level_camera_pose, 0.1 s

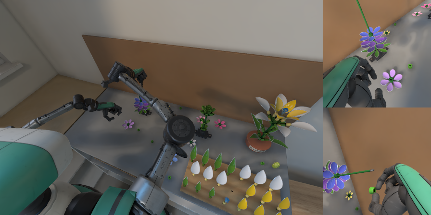R -146 509 580, 42 91 4, -8 -1 100, 2, tips 19 34 106, 20 57 108, 7 45 63, -10 43 56, -22 42 51. L -337 675 508, 23 95 -22, -69 0 -72, 12, tips 17 -28 106, 17 -66 108, 7 -44 74, -10 -40 66, -21 -39 59. Base. Camera 761, -7 76 64, 100 10 0
R463627395542591504492499600002t500500500i500500500m500500500r500500500l500500500 L416669377523595478431500428012t500500500i500500500m500500500r500500500l500500500 B500500500

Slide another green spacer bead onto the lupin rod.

R456623401541591509480499598000t501506497i501492495l501499501
